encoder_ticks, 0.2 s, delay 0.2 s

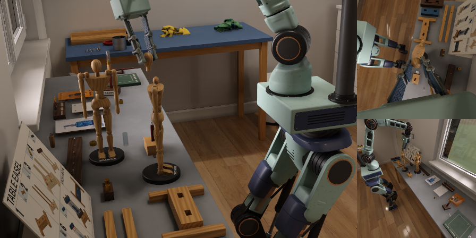R joints 35 24 29 83 8 89 -123, 476 -21 378, -19 36 -91, 90 44 -1, 29. Torso joints 376. Base. Camera 660 1345 723, -18 -91 -37, -98 21 -5
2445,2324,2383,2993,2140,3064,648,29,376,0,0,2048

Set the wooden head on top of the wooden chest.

2426,2311,2406,3062,2155,3011,631,20,376,0,0,2048
